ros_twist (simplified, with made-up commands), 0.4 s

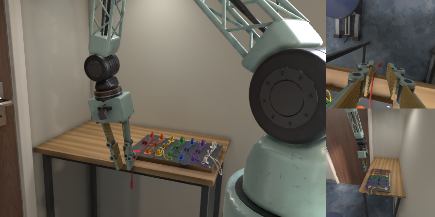R 539 -372 824, -17 -11 -98, 99 -2 -17, 30. Base. Camera 85 531 1284, 32 -91 -25, -94 -34 3

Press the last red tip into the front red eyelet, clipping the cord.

twist: {linear: {x: -0.031, y: -0.011, z: -0.143}, angular: {x: -0.09, y: -0.01, z: -0.01}}
gripper: {position: 0.030}
cmd_vel: {linear: {x: 0.000, y: 0.000}, angular: {z: 0.000}}
